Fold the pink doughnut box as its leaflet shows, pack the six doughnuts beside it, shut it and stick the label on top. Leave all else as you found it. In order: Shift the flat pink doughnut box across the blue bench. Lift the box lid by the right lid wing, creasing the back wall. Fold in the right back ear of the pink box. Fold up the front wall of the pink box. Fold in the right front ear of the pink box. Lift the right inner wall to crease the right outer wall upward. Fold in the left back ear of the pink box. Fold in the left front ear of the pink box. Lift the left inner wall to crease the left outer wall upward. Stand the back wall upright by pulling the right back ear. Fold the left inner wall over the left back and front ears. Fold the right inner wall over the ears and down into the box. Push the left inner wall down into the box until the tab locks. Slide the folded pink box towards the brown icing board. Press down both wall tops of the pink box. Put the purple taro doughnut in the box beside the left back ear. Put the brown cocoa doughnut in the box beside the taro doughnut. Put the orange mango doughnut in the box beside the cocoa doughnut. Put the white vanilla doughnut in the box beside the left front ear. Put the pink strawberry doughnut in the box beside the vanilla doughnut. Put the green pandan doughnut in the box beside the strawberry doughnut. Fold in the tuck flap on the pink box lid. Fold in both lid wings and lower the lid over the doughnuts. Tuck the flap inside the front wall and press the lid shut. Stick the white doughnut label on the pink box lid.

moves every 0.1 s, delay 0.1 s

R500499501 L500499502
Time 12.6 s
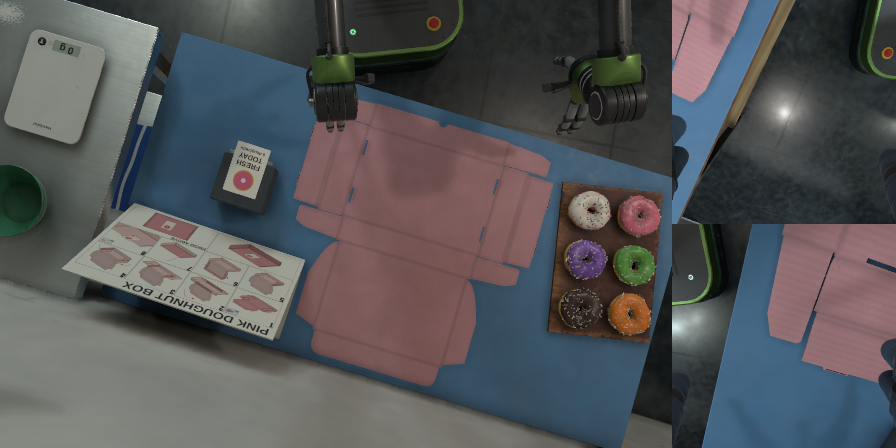C588 R501819335500600500511500401126t500425646i512574647m488574647e497731398 L623808333500600500489500599126t500575645i512426647m488426647e613720395

B502503497
R500499501 B507511488
B514522476
B522533464
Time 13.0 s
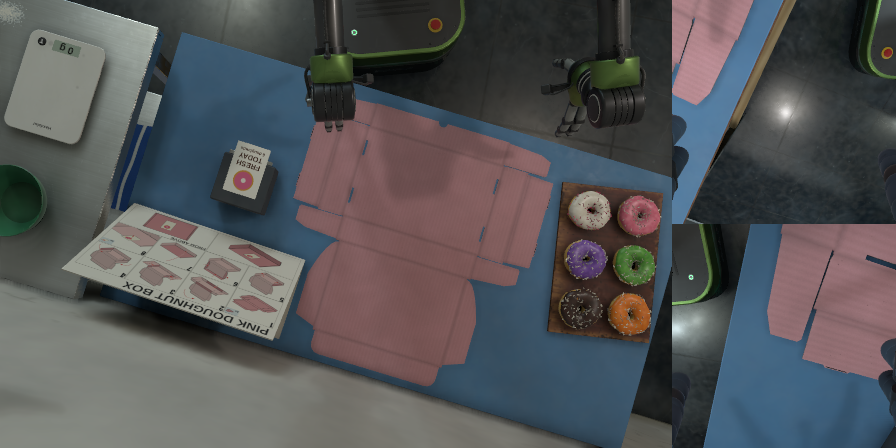C588 R500818335500600500509500400126t500425646i512574647m488574647e498731398 L622808330500600500491500600126t500575645i512426647m488426647e614720393

B528542455
B533549448
B536553444
B538553442
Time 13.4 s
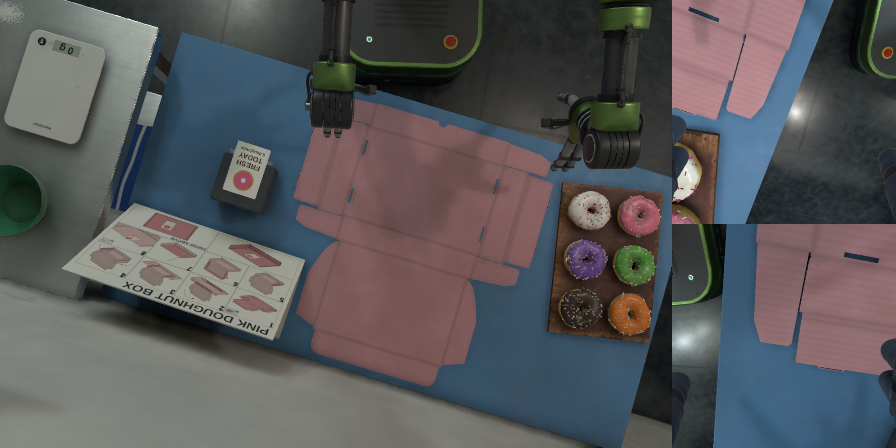C588 R502819332500600500497500400126t500425646i512574647m488574647e507731395 L623808313500600500503500600126t500575645i512426647m488426647e621719375

B536552443
B533548447
B529542453
B524534461
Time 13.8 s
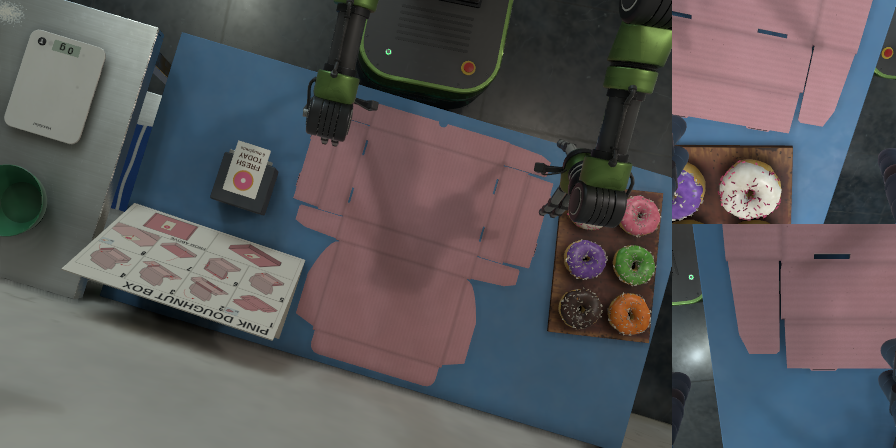C588 R504819327500600500479500402126t500425646i512574647m488574647e518731389 L619809286500600500521500598126t500575645i512426647m488426647e627720351

B517526472
B509515484
hold
hold
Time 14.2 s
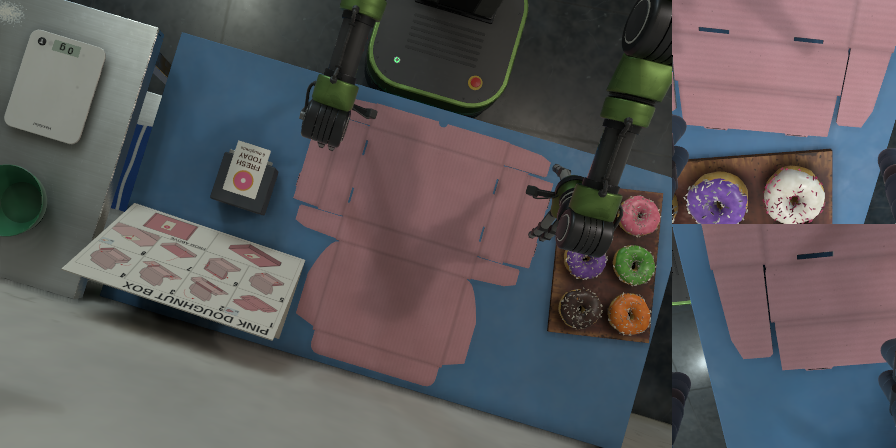C588 R503819325500600501472500404126t500425646i512574647m488574647e523732386 L615809275500600501528499596126t500575645i512426647m488426647e629720338

hold
hold
L501500499
hold
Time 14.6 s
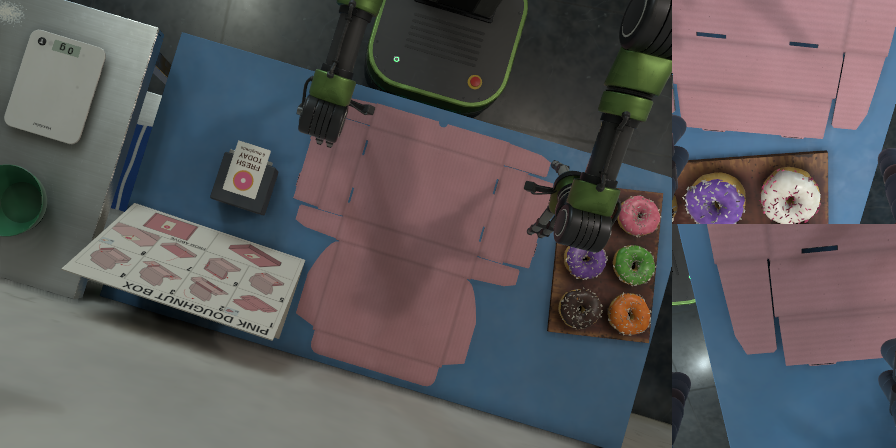C588 R502818327500600500472500404126t500425646i512574647m488574647e523731386 L614808277500600500528500596126t500575645i512426647m488426647e629720338

hold
hold
hold
hold
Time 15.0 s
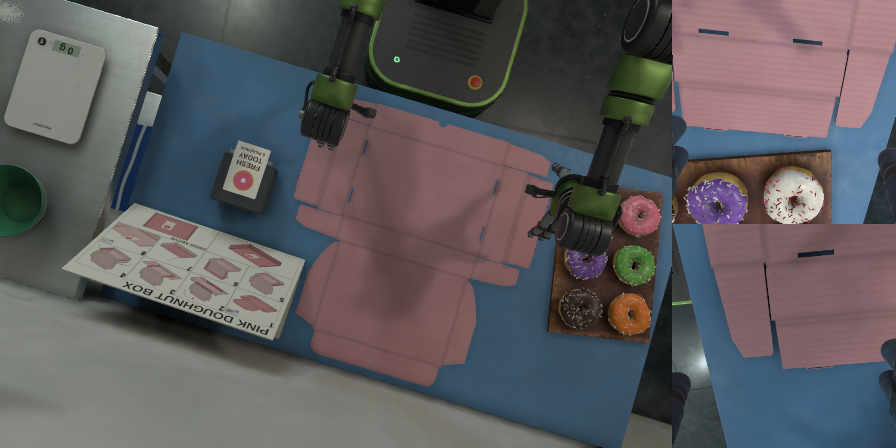C588 R503819325500600500472500404126t500425646i512574647m488574647e523731386 L615809276500600500528500596126t500575645i512426647m488426647e629720338

hold
hold
R501495491496497498500t500502500i500498500m500498500 L482499502498512503500
R501491482492493495500t500505502i500496501m500496501 L464498503495523506500
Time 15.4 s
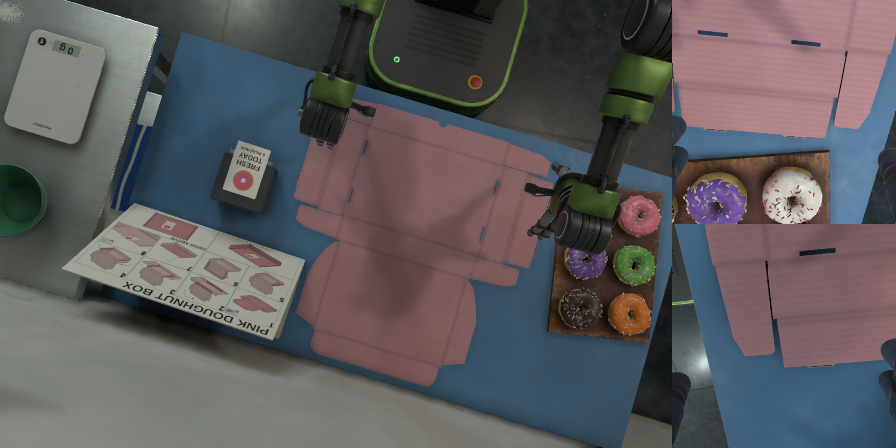C588 R503819326500600500472500404126t500425646i512574647m488574647e523731386 L614808277500600500528500596126t500575645i512426647m488426647e629720338

R500486476489491494500t500503500i500497500m500497500 L450497507493533508500
R499485475488490493500t500505501i500496501m500496501 L446495510493535508500
R499484475488489494500t500515504i500489503m500489503 L446494514494537507500
R500483474488489494500t500503499i500497499m500497499 L448493517495537507500
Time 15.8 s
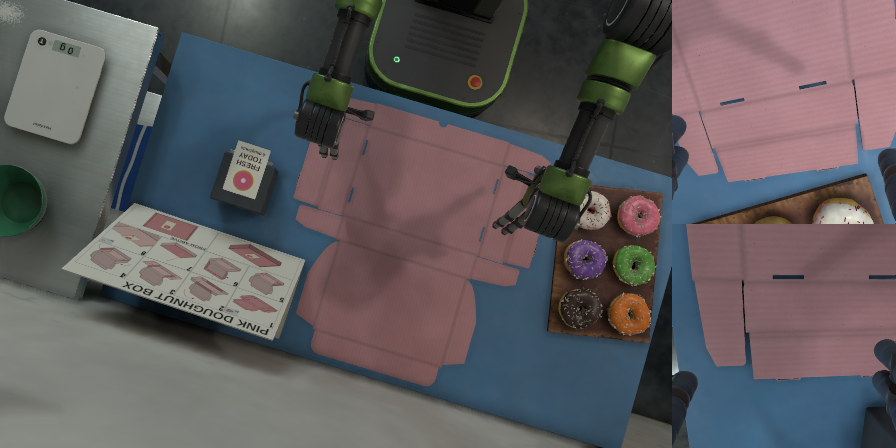C588 R503815318507599490480492402123t500430646i512569647m488569647e523731385 L601808277492600495556509583126t500575645i512426647m488426647e623723343

R501482475488488495500 L450493520496537506500
R501481475488488495500t500496497i500501498m500501498 L453492523496537505500
R500481476488488495500t500501499i500498499m500498499 L455491526496537504500
R500480477488488495500t500504500i500496500m500496500 L457490529496537503500
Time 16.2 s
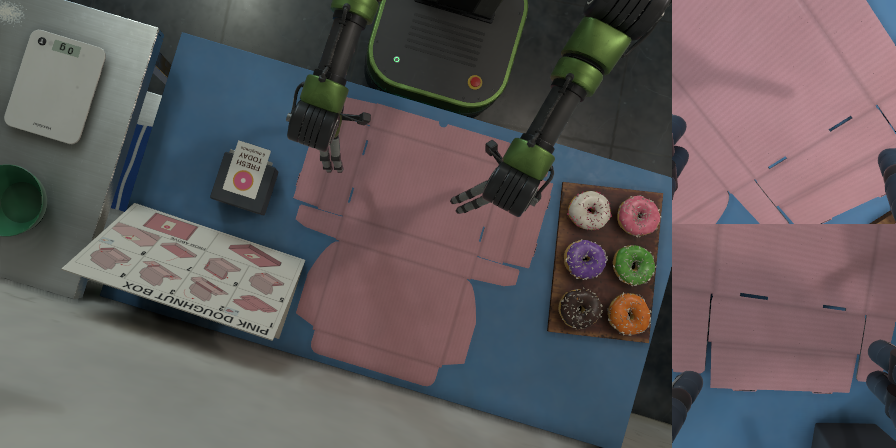C588 R503809309516596478493479402114t500434646i512565647m488565647e521730383 L582806283483598495584517551126t500575645i512426647m488426647e618726351

R500479477488488496500t500504500i500496500m500496500 L459490531497537502500
R500478478488488496500t500504500i500496500m500496500 L462489533497537501500
R500478478488487497500t500504500i500496500m500496500 L465488534497537501500
R499477479488487497500t500504500i500495500m500495500 L468488536497537500500
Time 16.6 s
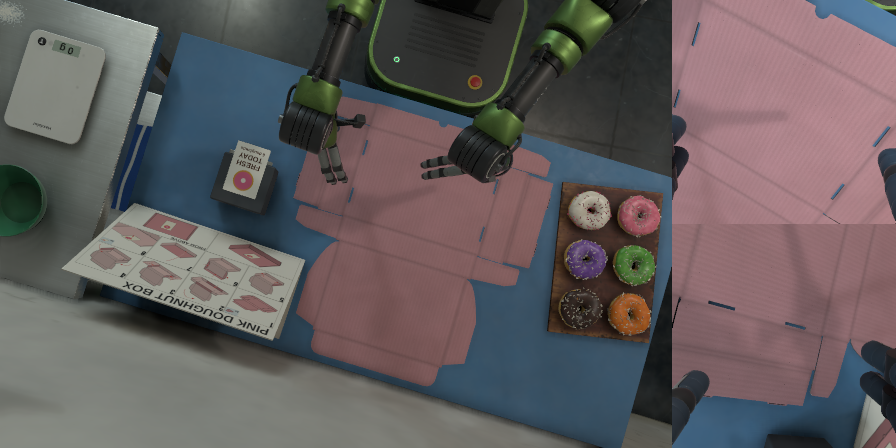C588 R504803301525592468505466406105t500439646i512560647m488560647e520729382 L568802293479598500597521509126t500575645i512426647m488426647e614730359

R500476479488487498500t500504500i500495500m500495500 L471487537498537498500
R500475481488487498500t500504500i500495500m500495500 L474486538497537497500
R500475482487486499500t500504500i500495500m500495500 L477485538497537496500
R499474482487486499500t500504500i500495500m500495500 L481484539497537495500
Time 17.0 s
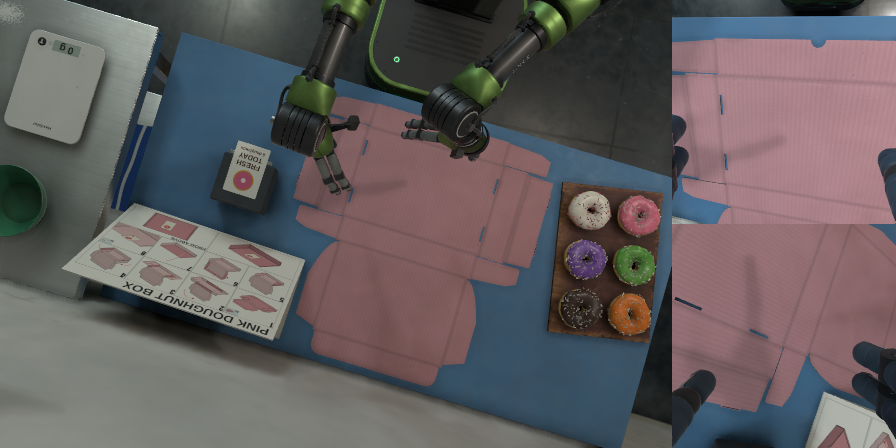C588 R504794292534585460519451415093t500444646i512554647m488554647e519728380 L556798306483598506590518461126t500575645i512426647m488426647e613733368

R499474483488486500500t500504500i500495500m500495500 L483483539496537494500
R498474483488486500500t500504500i500495500m500495500 L487483537496534494500
R499474485488486500500t500504500i500495500m500495500 L492488526497524496500
R499474486488485501500t500504500i500495500m500495500 L497493514499513498500
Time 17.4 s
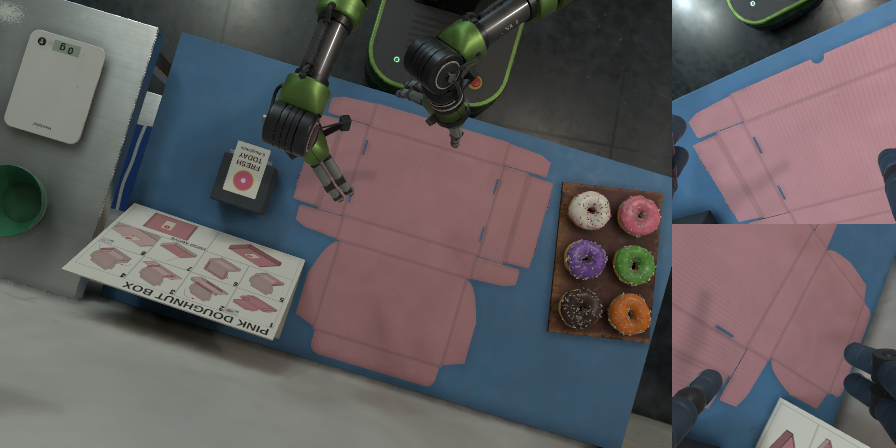C588 R503785286542578454532440427082t500449646i512548647m488548647e518727379 L550792319493600507568510427126t500575645i512426647m488426647e613735376

R499474487489485501500t500504500i500495500m500495500
R498474487489485502500t500504500i500495500m500495500
R497474488489486502500t500504500i500495500m500495500
R497475490489487503500t500504500
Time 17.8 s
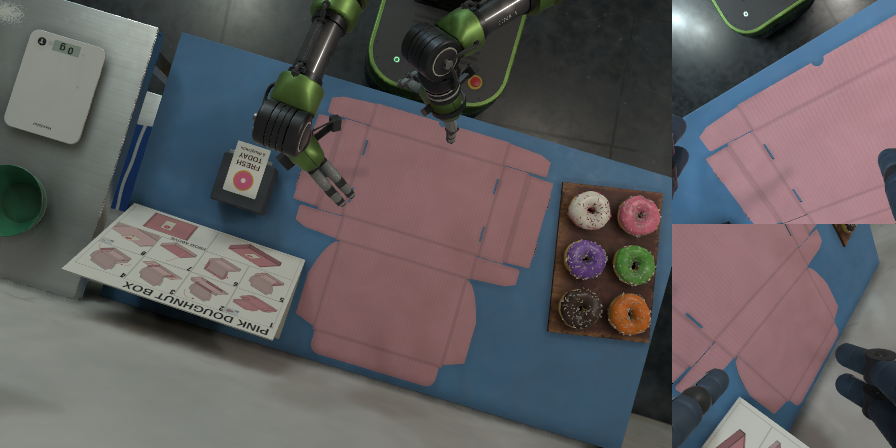C588 R502777281550572452545432442072t500453646i512542647m488542647e516725378 L549791321495600507562509422126t500575645i512426647m488426647e614736379

R499482494492491502500t500504500
Rt500502500i500498500m500498500
Rt500507499i500494499m500494499
Rt500502500i500499500m500499500
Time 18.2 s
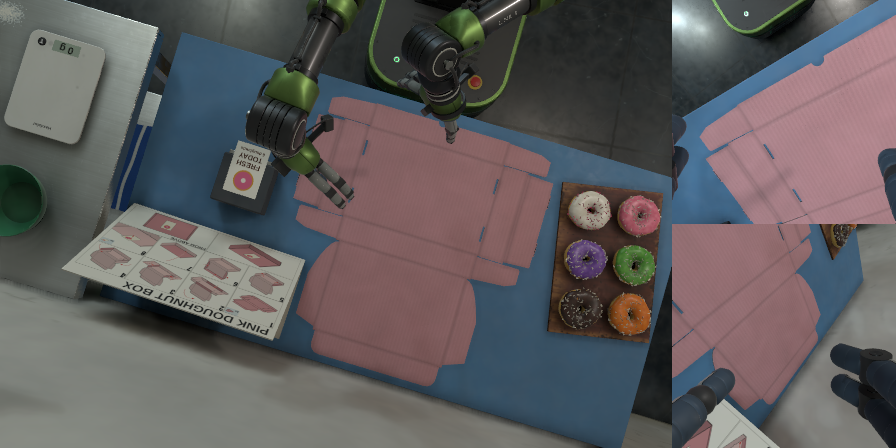C588 R502771279553569452551428453065t500457646i512539647m488539647e515725377 L549791321495600507562509422126t500575645i512426647m488426647e614736379

Rt500501500i500501500m500501500
hold
R501499501
Ri500501500m500501500
R502498502 L502499501
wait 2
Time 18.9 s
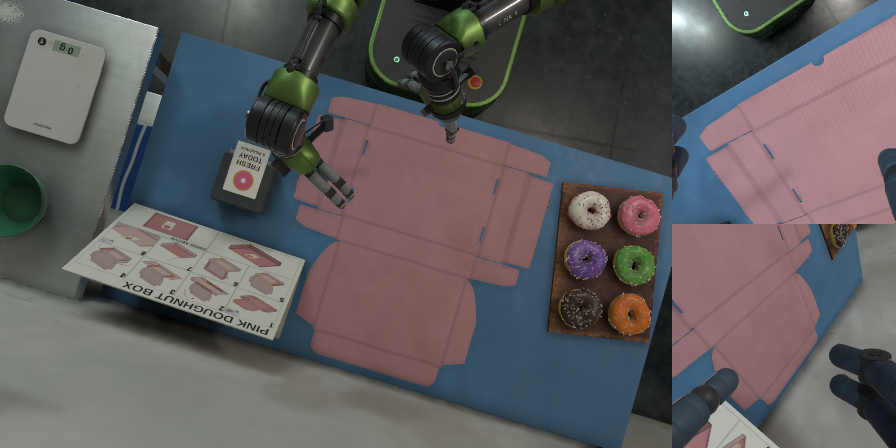C588 R502771279553569451551428453062t500460646i512539646m488539646e515725377 L549791321495600507562509422126t500575645i512426647m488426647e614736379

R502498501
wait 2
R501501501 L501501501
R501505501e499504498 L501505501e499505499
R501512501e499511498 L501512501e499512499
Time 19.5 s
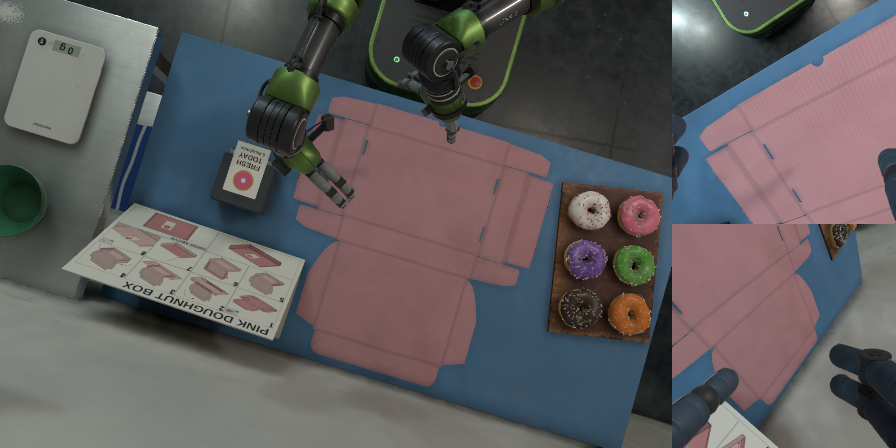C588 R502771279553569451551428453062t500460646i512539646m488539646e515725377 L550791321495600507562509422126t500575645i512426647m488426647e614736379

R502519501e499519498 L501519501e499520499
R502526501e500523498 L501526501e499524499
R501529500e500525498 L501530501e499525499
R501530501e499525498 L501530501e499526499
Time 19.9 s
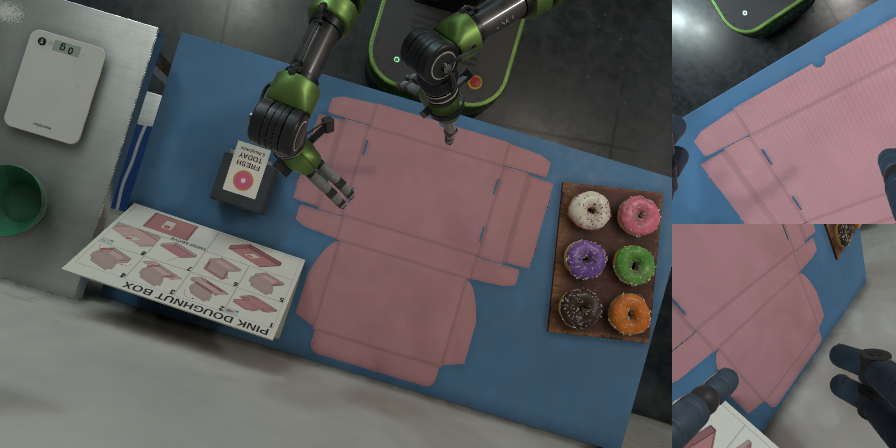C588 R502776279553569452551428453062t500460646i512539646m488539646e515730377 L550796321495600507562509422126t500575645i512426647m488426647e614742379

R501528501e499525498 L501528501e499526499
R501526501e499525498 L502526501e499526499
R501525501e499525498 L502526501e499526499
R501524501e499525498 L502524501e499526499
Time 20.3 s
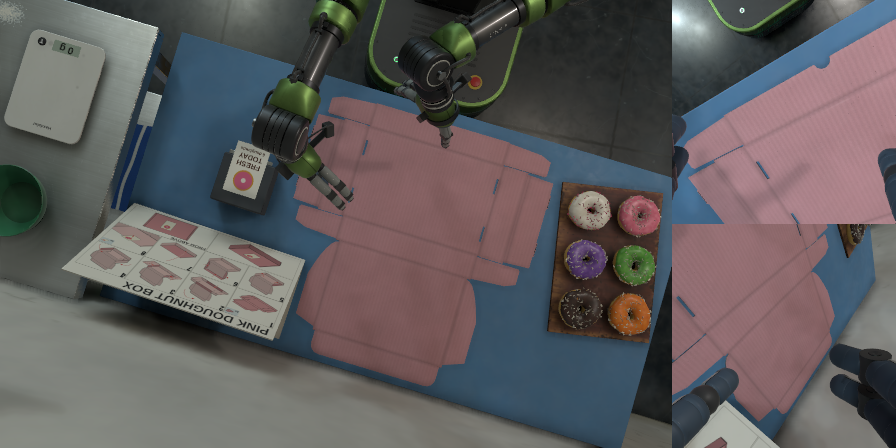C588 R502787279553569452551428453062t500460646i512539646m488539646e515739377 L549807321495600507562509422126t500575645i512426647m488426647e614751379

R501524501e499525498 L501525500e499526499
R502525501e500525498 L501526500e498526499
R502525501e500525498 L501526500e498526499
R502525501e500525498 L501525501e499526499
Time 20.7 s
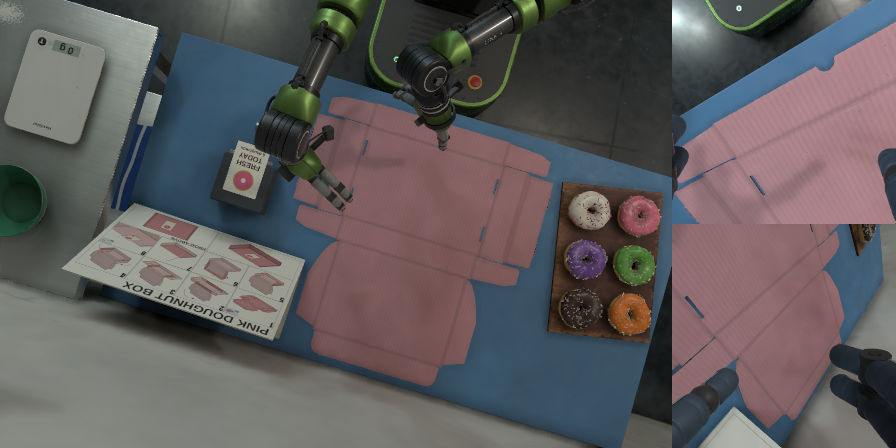C588 R502796279553569452551428453062t500460646i512539646m488539646e515748377 L550816321495600507562509422126t500575645i512426647m488426647e614760379

R501524501e499525498 L501524501e499526499
R501524501e499525498 L501525501e499526499
R501523501e499525498 L501524501e499526499
R501520500e499525498 L501520501e499526499
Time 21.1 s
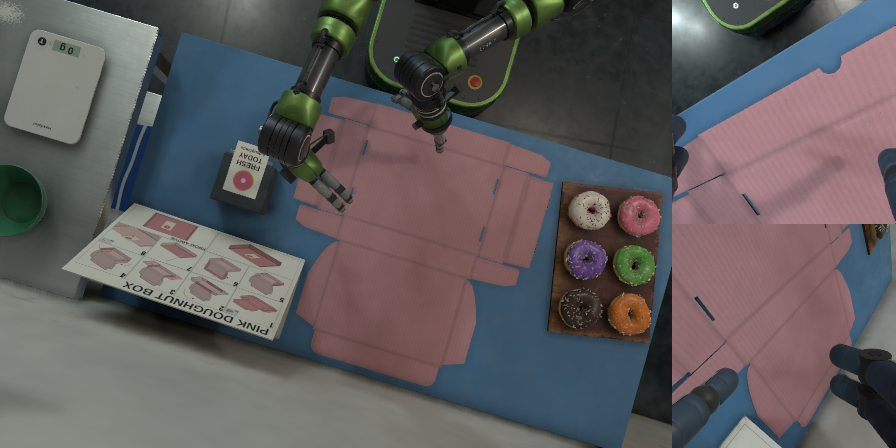C588 R502805279553569452551428453062t500460646i512539646m488539646e515757378 L550825321495600507562509422126t500575645i512426647m488426647e614768379

R501514500e499519498 L501513501e499520499
hold
R501501501
hold
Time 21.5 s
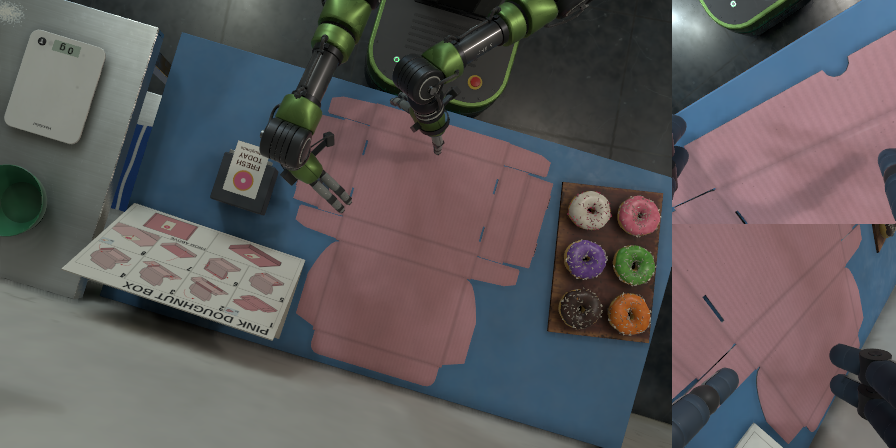C588 R502810279553569451551428453062t500460646i512539646m488539646e515764377 L550831321495600507562509422126t500575645i512426647m488426647e614776379

hold
hold
L501500500
R501500501 L501501500
R501511500 L500509499
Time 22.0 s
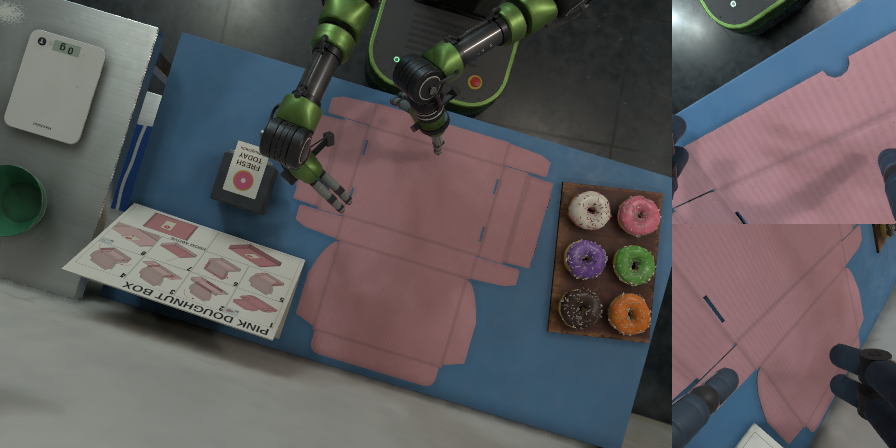C588 R502810279553569451551428453062t500460646i512539646m488539646e515764377 L550831321495600507562509422126t500575645i512426647m488426647e614776379

R500524500500499501500 L499519498
R500534499 L499523498
R500536499 L500521499
R501533500 L501513500
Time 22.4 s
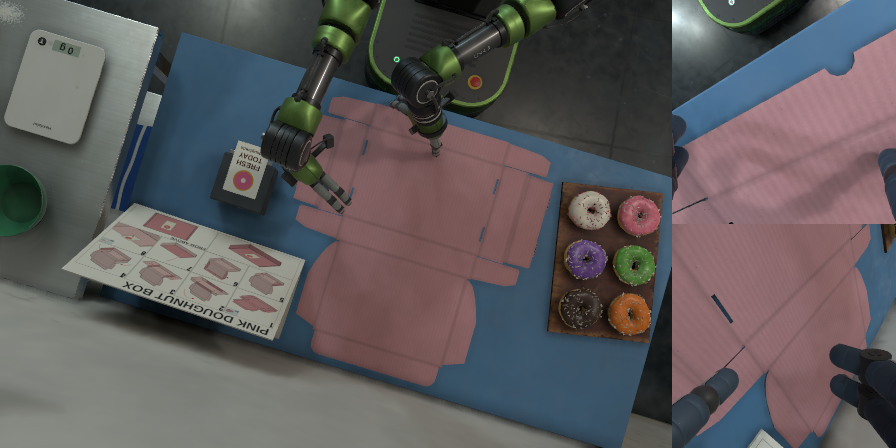C588 R502817279553570452552428453062t500460646i512539646m488539646e515764377 L549836321495600507562509422126t500575645i512426647m488426647e613776378

R501529501
R501520501 L504504509
L507503518
R501503500 L510503527
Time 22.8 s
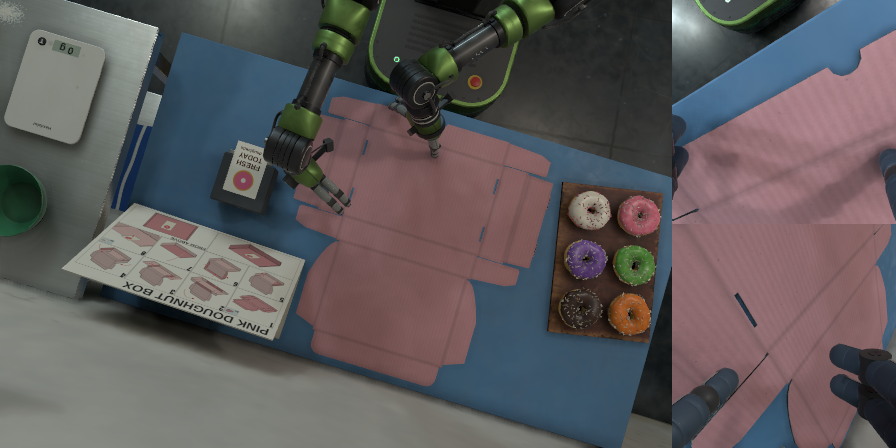C588 R502826279554570452552428454062t500460646i512539646m488539646e515763376 L549838320495600506563508422126t500576645i512426647m488426647e613775378

R501500501 L512502532
L512502533t500495502
L511502533t500494503
L511502532t500494503
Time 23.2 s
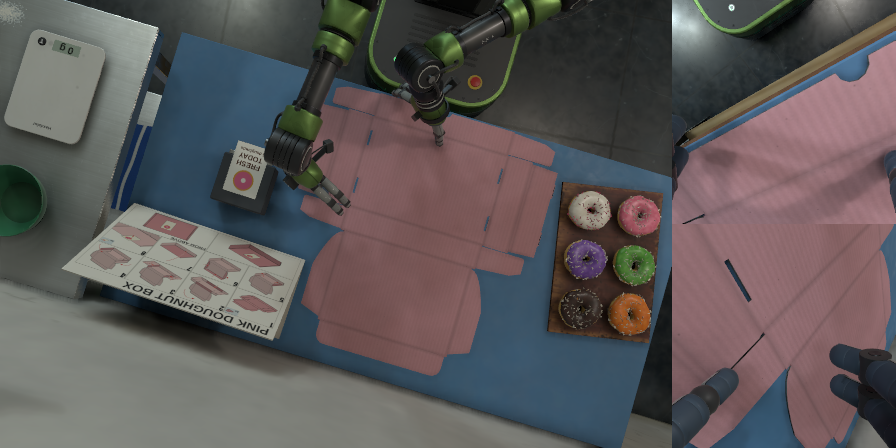C588 R502828279553570452552428454062t500460646i512539646m488539646e515763376 L552838329495600505562507422126t500579644i512426647m488426647e619778384

L511502532t500494503
L511502532t500493503
L511502532t500493503
L509502525t500492503
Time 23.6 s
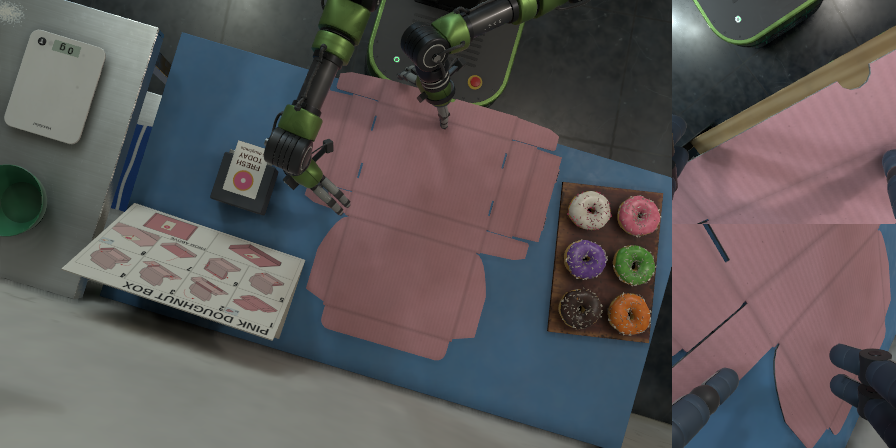C588 R501828279553570452552428453062t500460646i512539646m488539646e515763376 L555838339495600505562507422126t500577645i512426647m488426647e624780388

hold
hold
Lt500494502
hold
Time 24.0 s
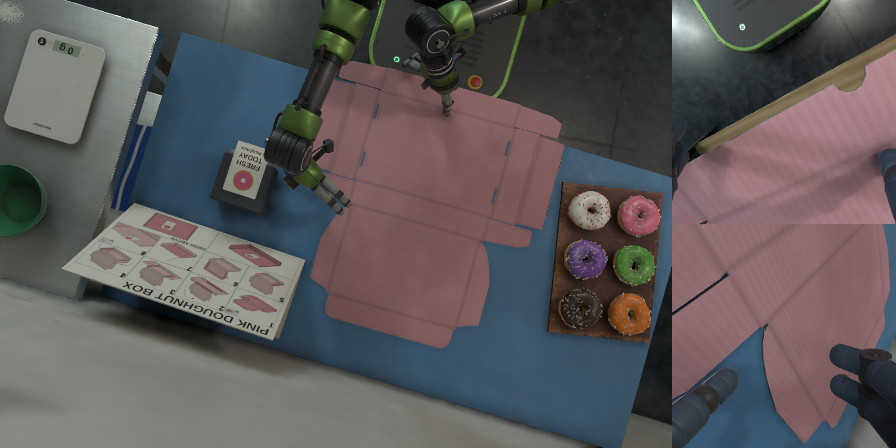C588 R502828279553570452552428454062t500460646i512539646m488539646e515763376 L556838345495600505562507422126t500575645i512426647m488426647e627781391

hold
L503502507
L504502511
L505502514
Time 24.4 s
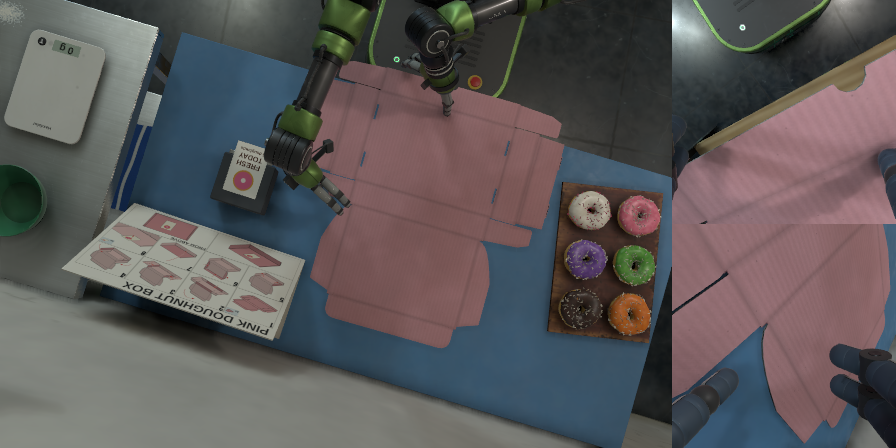C588 R501828279553570452552428453062t500460646i512539646m488539646e515763376 L556838345495600505562507422126t500575645i512426647m488426647e627781391

L505503514
L506503514
L506503514
L506502515
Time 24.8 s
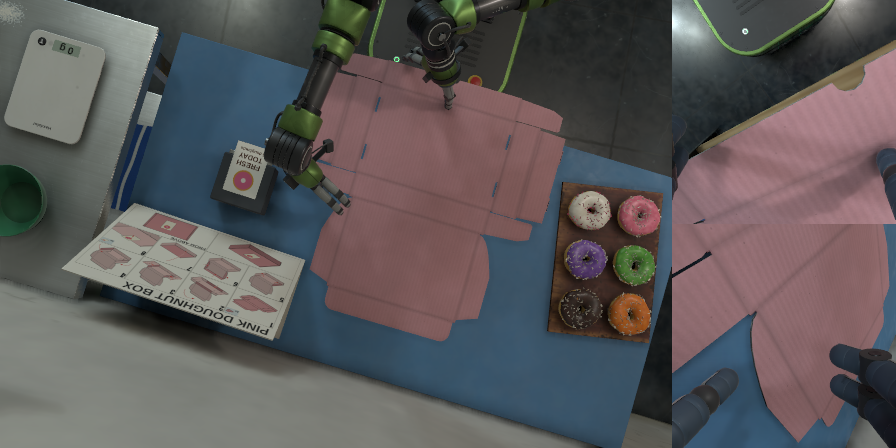C588 R501828279553570452552428453062t500460646i512539646m488539646e515763376 L557838349495600505562507422126t500574646i512426647m488426647e630781392

L505502514t500496502
L504503511
hold
hold
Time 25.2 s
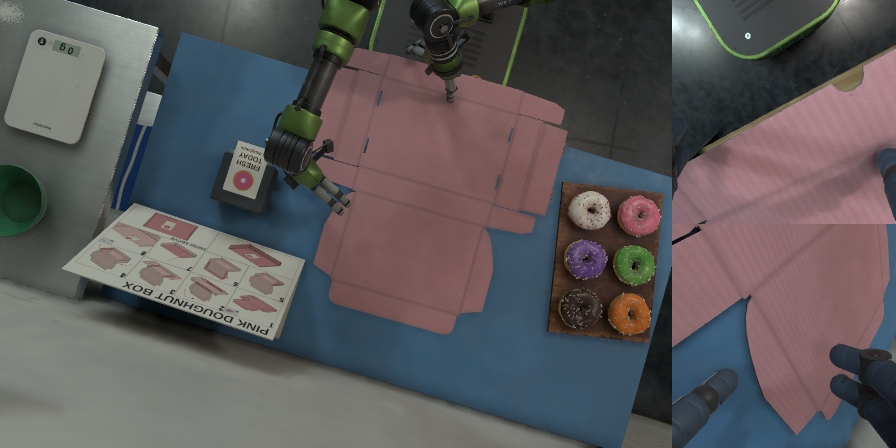C588 R501828279553570452552428453062t500460646i512539646m488539646e515763376 L559838353495600505562507422126t500575646i512426647m488426647e632782394

hold
hold
L502504502
L502505502
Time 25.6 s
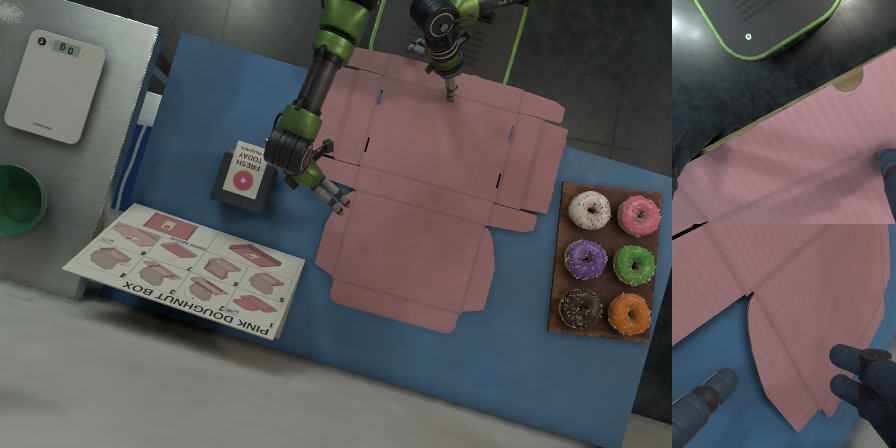C588 R501828279553570452552428454062t500460646i512539646m488539646e515763376 L559838354495600505562507422126t500575646i512426647m488426647e632782394

L502506502t500496502
L502506502
hold
hold
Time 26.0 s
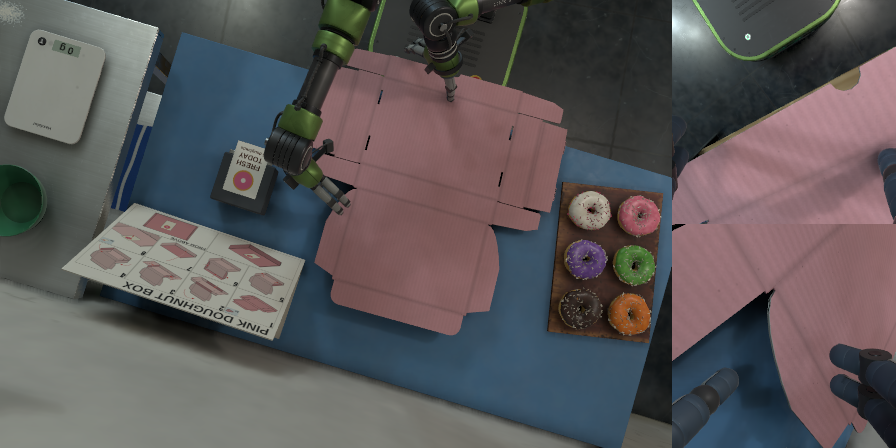C588 R501828279553570452552428454062t500460646i512539646m488539646e515763376 L559839354496600505562507422126t500575646i512426647m488426647e632782394

hold
hold
R507504497499499499500
R514508493498499498500 L502504501
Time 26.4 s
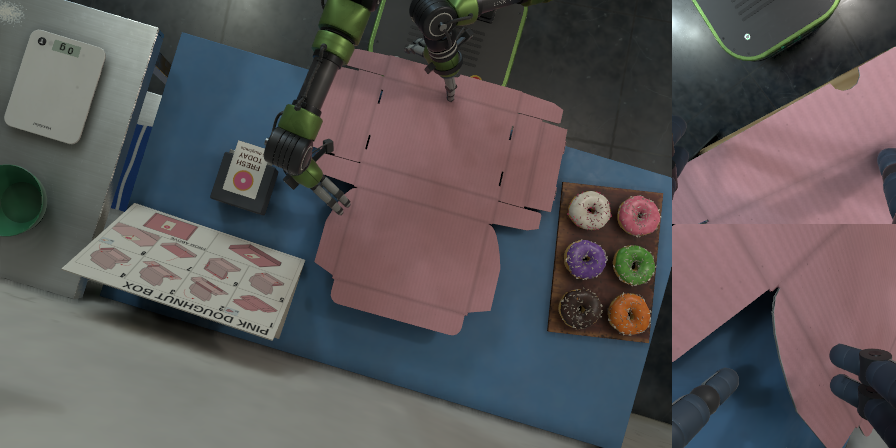C588 R501828279553570452552428454062t500460646i512539646m488539646e515763376 L559839354496600505562507422126t500575646i512426647m488426647e632782394

R520509491497498497500
R523507491497499497500
R526504492497499497500
R529501492497500497500 Lt500496500i500501500m500501500
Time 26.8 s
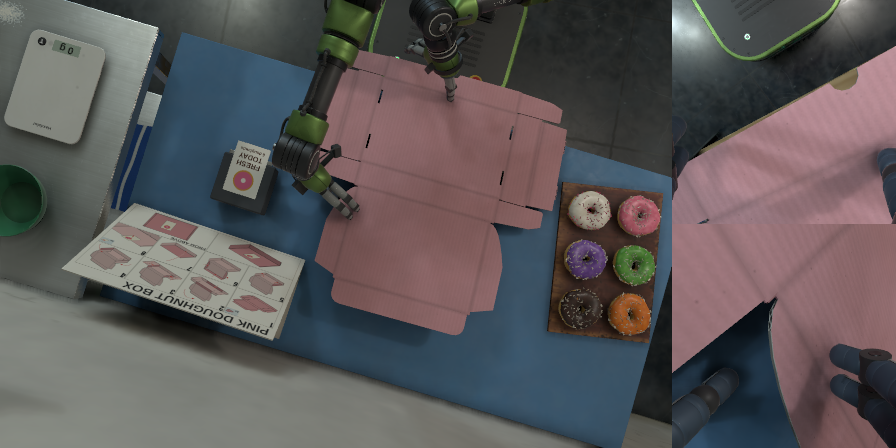C588 R508831276556566451550425457062t500460646i512539646m488539646e516762374 L559840354496600505562507422126t500575646i512426647m488426647e632782394

R530499493497500497500 L502501501t500495502i500504502m500504502
R529499493497500497500 L502498501t500488504i500509503m500509503
R521499496 L502496500t500477506i500517504m500517504
L501494500t500474506i500518504m500518504
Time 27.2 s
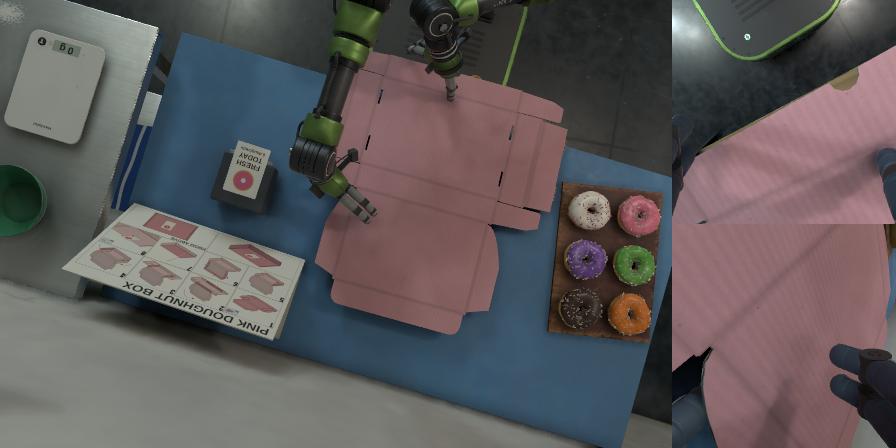C588 R517832273559563449548422459063t500459646i512539646m488539646e519763375 L559839354496600505563507422123t500572647i512432649m488432649e632782394

R504498500499500499500 L500491498t500472504i500518503m500518503
L499488496501500501500t500480501i500513501m500513501
L499485492499499503500t500487499i500510500m500510500
L500486490497498504500t500493498i500506499m500506499
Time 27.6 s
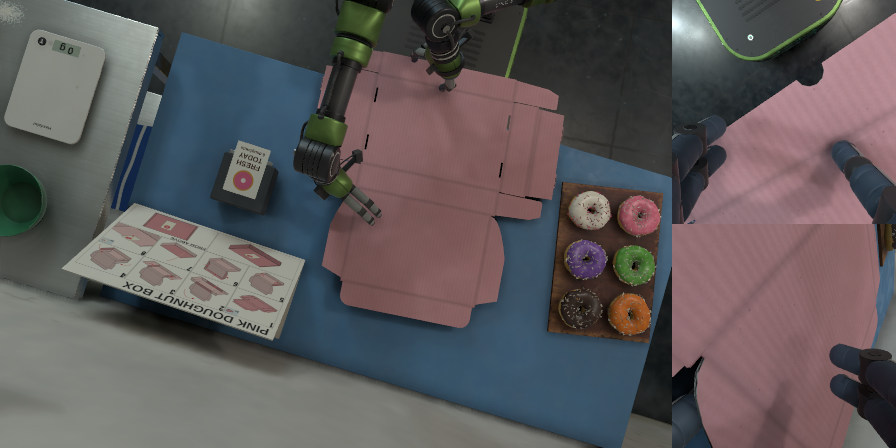C588 R519831273560562448547421460063t500459646i512539646m488539646e520764375 L559836353495600506562508422072t500541652i512452652m488452652e632782393

R501499501 L502490486495496507500t500524494i500482495m500482495
L503493483493494510500t500521495i500485495m500485495
L504496481492492513500i500489496m500489496
L504497480491492514500t500502498i500498498m500498498
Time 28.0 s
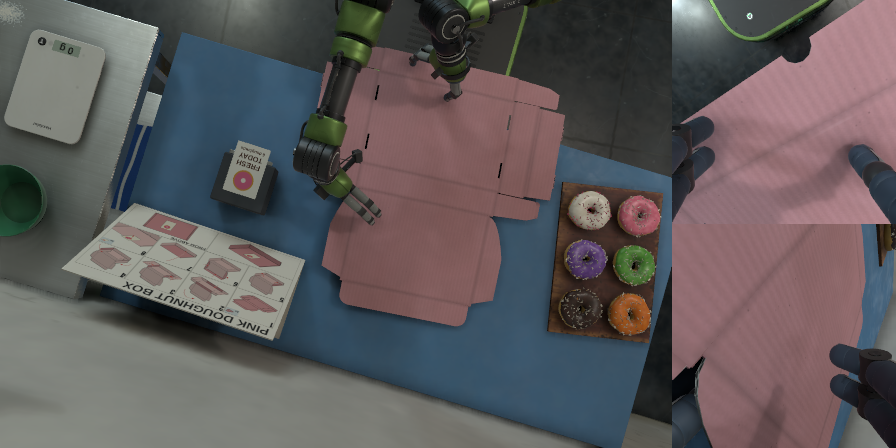C588 R519831273560561448547421460063t500459646i512539646m488539646e520764375 L559832347486599500566509425097t500557647i512442648m488442648e634782394

L504498480491492514500i500502499m500502499
L503498480490492514500t500497500i500502500m500502500
L503498480490492514500t500486501i500510501m500510501
L504499480490492514500t500496500i500505500m500505500
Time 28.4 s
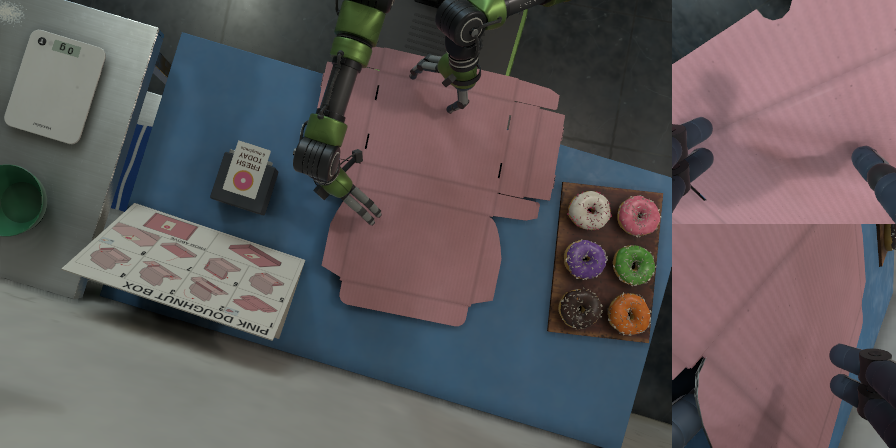C588 R519831273560561448547421460063t500459646i512539646m488539646e520764375 L560832340471595487571512430094t500555646i512444647m488444647e640783396

L504498479491492514500t500498499
Rt500500499 L504499479491491514500t500499499i500503499m500503499
L503499480490491514500i500504500m500504500
L503499480490492514500t500495500i500505500m500505500
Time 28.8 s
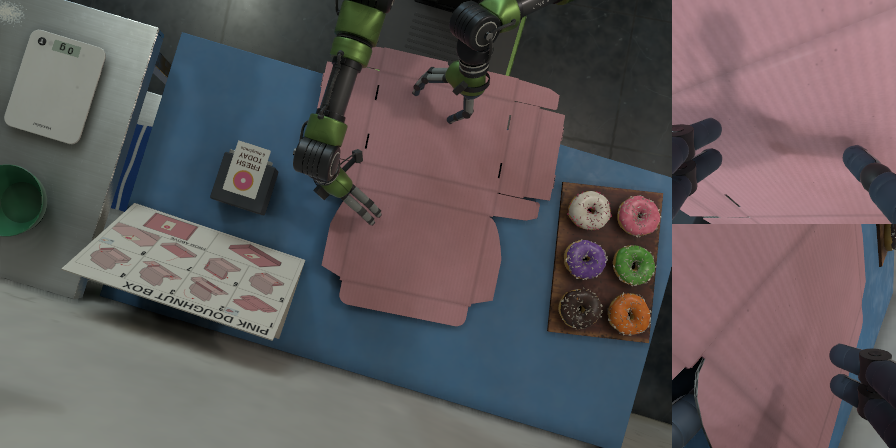C588 R519831273560561448547421460063t500459645i512539646m488539646e520764375 L560831332458587474575517436082t500549645i512450647m488450647e646783399

L503498480490492514500i500505500m500505500
L503499480491492514500t500493500i500505500m500505500
L503499480490492513500t500497500i500503500m500503500
Rt500500501 L503499480490492513500t500495500i500504500m500504500
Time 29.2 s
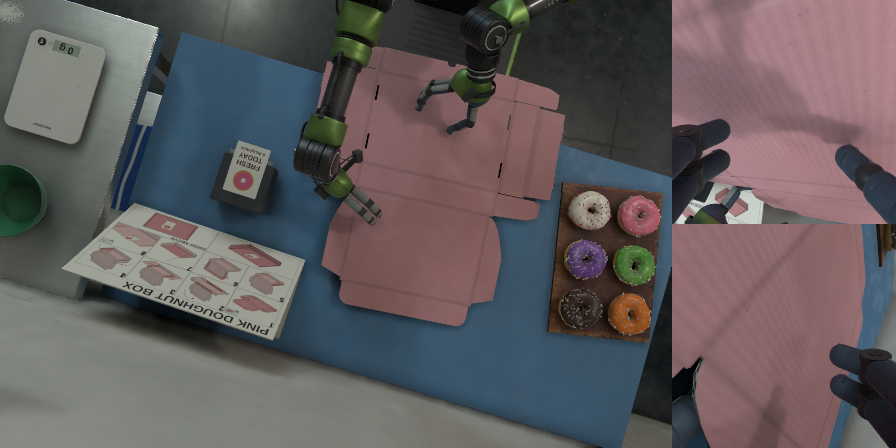C588 R519831273560561448547421460063t500459645i512539646m488539646e520764375 L561831325448576460578522441070t500543645i512456647m488456647e650782402

L503501482491492512500t500486498i500512499m500512499
Rt500501501 L502502485493493511500t500495500i500505500m500505500
L502507489495495508500i500501500m500501500
L501510494497497505500i500501500m500501500
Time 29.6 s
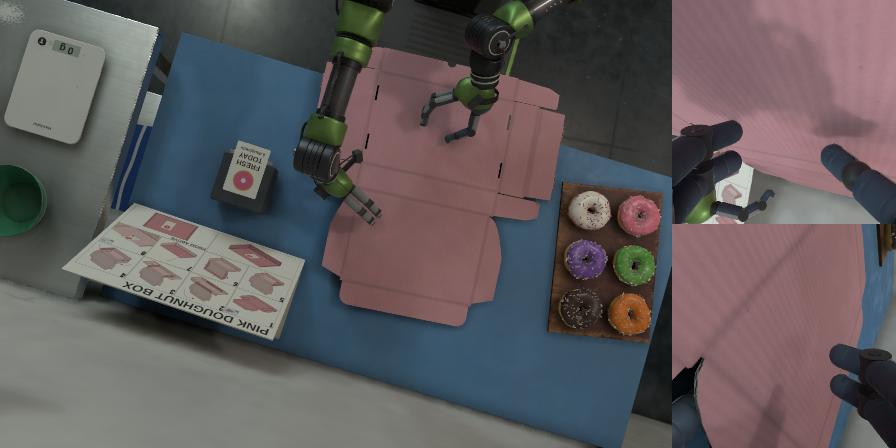C588 R519831273560561448547421460063t500459646i512539646m488539646e520764375 L562831318443564448579527446054t500535645i512463646m488463646e652782403

L501514498498499502500
L501516500t500499500i500503500m500503500
L501519501t500496500
L501520501t500492499i500505499m500505499
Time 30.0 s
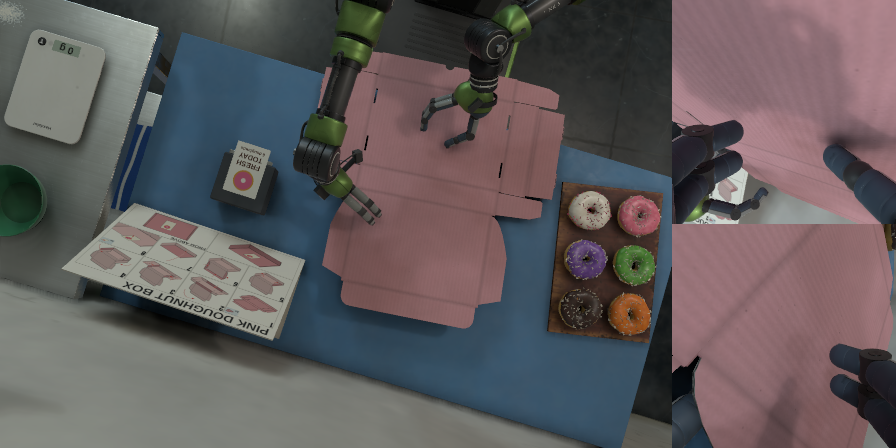C588 R519832273560561448547421460064t500458646i512539646m488539646e520764375 L562835317442560446580528446054t500536645i512465646m488465646e652782403

L500518502t500501500i500501500m500501500
Rt500504499 Lt500502501
Lt500505502
Rt500505499
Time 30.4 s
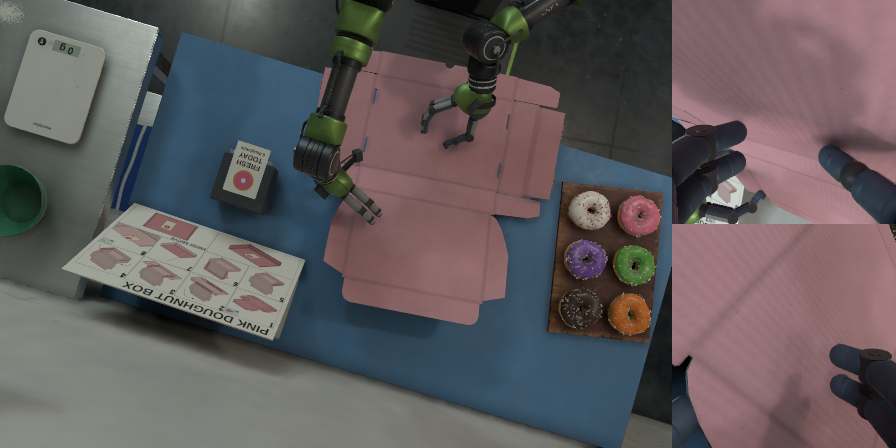C588 R519832273560561448546421460065t500457646i512539646m488539646e520764375 L562837317442559444580526446049t500532644i512466646m488466646e651782403

Lt500505502
Rt500506500 Lt500506502
R501495502500497500500
R503491505498493497500t500506500 Lt500507502
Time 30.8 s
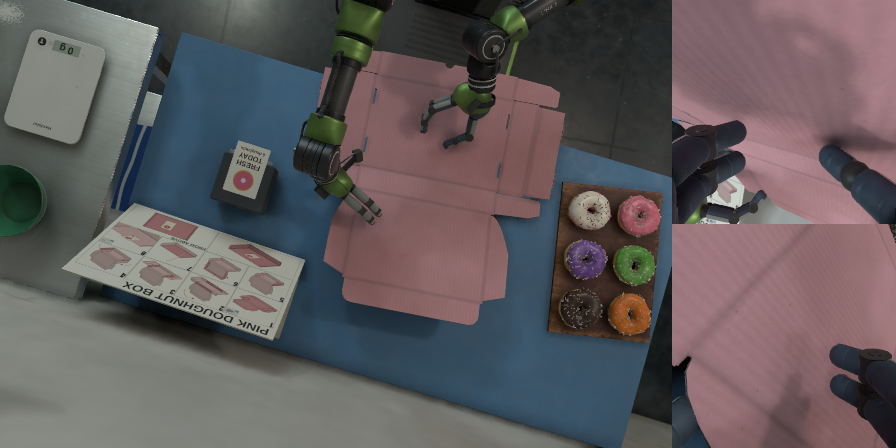C588 R519832273560561448546421461065t500457645i512539646m488539646e520764375 L562837317443560444580526446049t500533644i512466646m488466646e651782403

R505487508496488495500t500503500i500503500m500503500
R506485510495486493500 Lt500508502
R506484512495485493500t500500501i500505500m500505500 Lt500508503
R506485513494486493500
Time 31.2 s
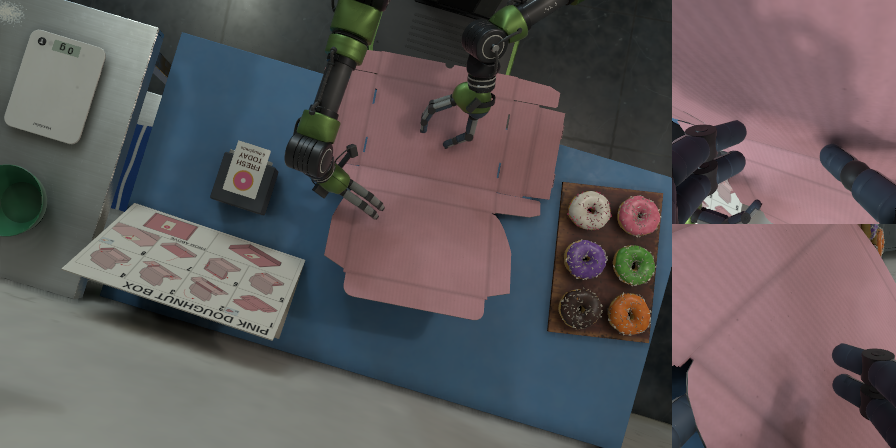C588 R521828276570554453546416471068t500456645i512541646m488541646e518764376 L562837317443560444580525446050t500534645i512466646m488466646e651782403

R506485514493487494500t500499500i500505500m500505500
R505486515492489494500t500500501i500503500m500503500 Lt500509502
R505487516491490494500t500498500i500504500m500504500
R504487517491490494500i500503500m500503500
